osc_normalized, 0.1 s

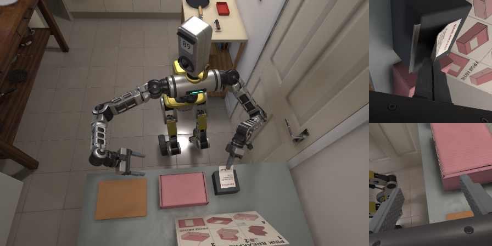R 442 -353 1030, 15 81 -57, 99 -16 4, 79. L 524 70 964, 61 -46 -65, 69 -9 72, 0. Base. Camera 802 -301 2018, -47 17 -86, 24 97 6

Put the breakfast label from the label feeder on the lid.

[0.000, 0.000, 0.000, 0.000, 0.000, 0.000, -0.44, 0.015, -0.002, 0.082, 0.000, 0.000, 0.000, 1.00, 0.000, 0.000, 0.000]
